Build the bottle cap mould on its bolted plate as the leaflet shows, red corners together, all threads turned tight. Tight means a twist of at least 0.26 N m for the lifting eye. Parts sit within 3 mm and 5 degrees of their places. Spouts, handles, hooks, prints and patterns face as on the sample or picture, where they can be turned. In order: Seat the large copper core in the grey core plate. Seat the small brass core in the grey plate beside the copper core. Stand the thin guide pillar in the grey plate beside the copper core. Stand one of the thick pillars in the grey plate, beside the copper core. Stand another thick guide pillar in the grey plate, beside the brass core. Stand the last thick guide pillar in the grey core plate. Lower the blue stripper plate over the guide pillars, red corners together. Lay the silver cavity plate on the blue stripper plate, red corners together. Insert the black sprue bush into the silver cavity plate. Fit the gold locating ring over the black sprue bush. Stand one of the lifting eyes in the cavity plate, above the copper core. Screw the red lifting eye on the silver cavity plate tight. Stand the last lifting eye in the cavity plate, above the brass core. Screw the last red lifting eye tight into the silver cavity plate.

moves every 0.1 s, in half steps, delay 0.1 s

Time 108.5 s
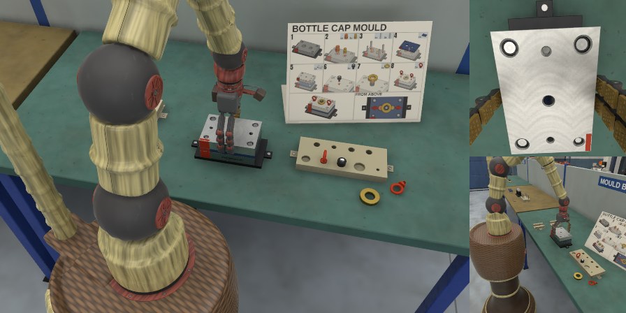C548 R495718469500600499477499403121e474561415

R499478496
R500464497
R500456497
R500460497
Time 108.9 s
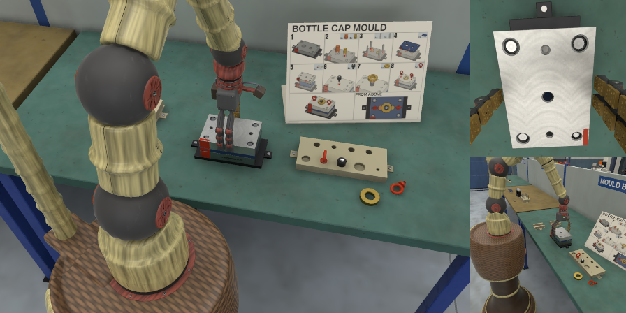C548 R495714469500600500477500403121e473559412

R500474497
hold
hold
hold
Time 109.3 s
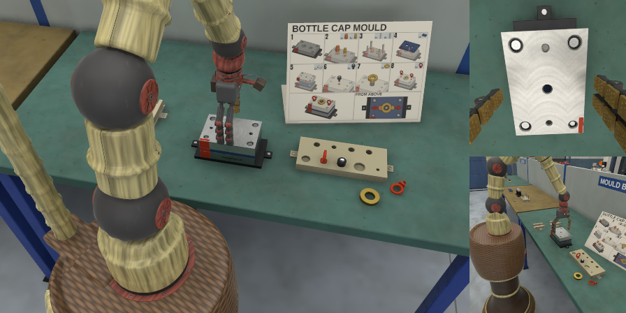C548 R495709469500600500477500403121e472557409

R512480493500500500460
R526464488500500500460
R552464483501500502460
R573478478
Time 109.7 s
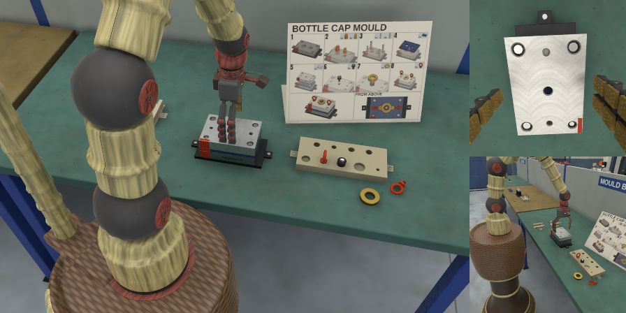C548 R497706469500600499477499403121e472555407

R589488476500500500500
R591494475500500497460
R588496474500500497460
R587494476500500497460
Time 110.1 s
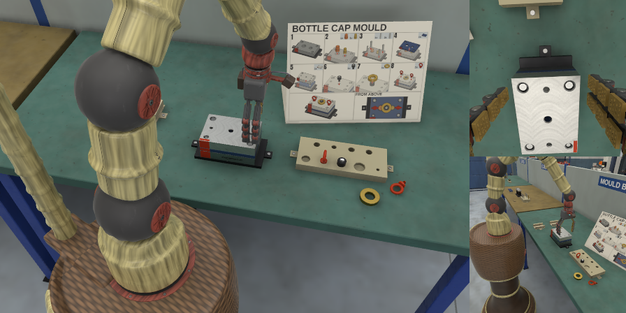C548 R514703464499600500477500403104e479555404

R588494474499500498460
R588494474499500498460
R588496474499500498461
R588496474
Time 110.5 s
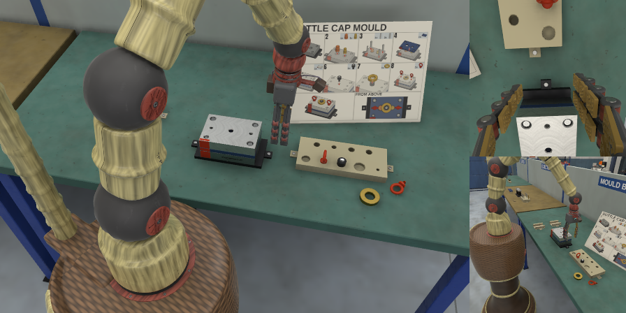C548 R531703459499600500477500403067e488557403

R588494474
R588494474502500499500
R588494474
R585500474
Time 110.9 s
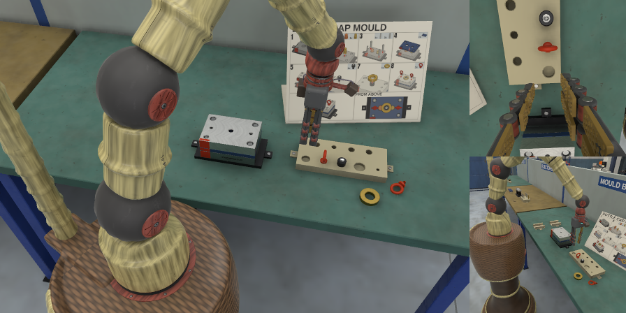C548 R547702455499600500477499403037e496560401

R581508478
R570522480
R554536485
R536548488
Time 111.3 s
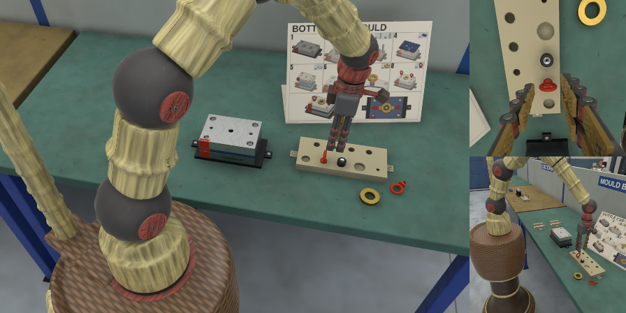C548 R566705449499600500477500403038e506564401

R520554493
R508552497
R500546497
R497538500
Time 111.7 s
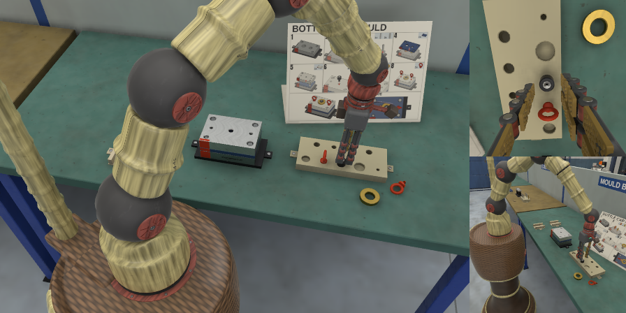C548 R572716448499600500477500403038e513571404

R497522500
R497506500
hold
hold
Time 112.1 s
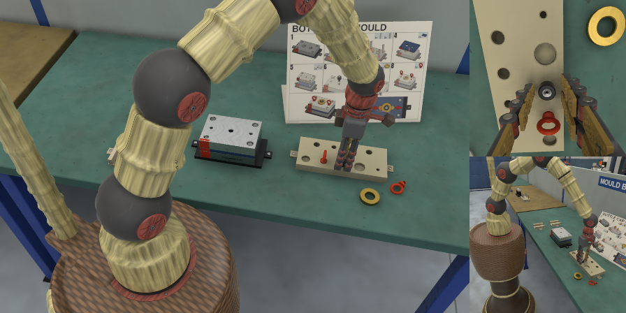C548 R572721448500600500477500403038e515575405

hold
hold
R497496500
R496496501
hold
